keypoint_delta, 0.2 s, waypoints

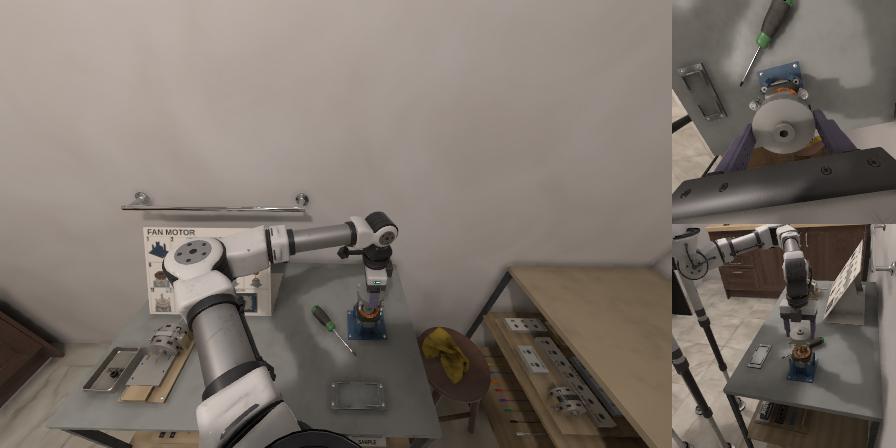R 101 533 409, 0 100 0, 2 0 100, 74. Base. Camera 707, 0 58 81, 100 0 0

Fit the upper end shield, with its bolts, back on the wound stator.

R500506500502500510499500490 B499500500
